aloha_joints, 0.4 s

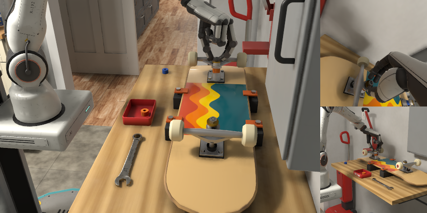R joints -31 13 101 -66 60 54, 642 192 144, 5 -21 -98, 96 -26 11, 19, tips 21 46 176, 34 87 178, 9 87 178, -13 57 87, -31 56 80. Torso joints 492. Base. Camera 647 -903 573, -16 85 -50, 99 16 -4
[-0.539, 0.221, 1.765, -1.150, 1.056, 0.938, 0.14, 0.021, 0.046, 0.176, 0.034, 0.087, 0.178, 0.009, 0.087, 0.178, -0.013, 0.057, 0.087, -0.031, 0.056, 0.080, 0.492, 0.000, 0.000, 0.000]

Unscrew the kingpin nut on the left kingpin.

[-0.628, 0.470, 1.466, -1.402, 1.704, 1.227, 0.15, 0.021, 0.046, 0.176, 0.034, 0.087, 0.178, 0.009, 0.087, 0.178, -0.014, 0.056, 0.092, -0.030, 0.055, 0.084, 0.492, 0.000, 0.000, 0.000]
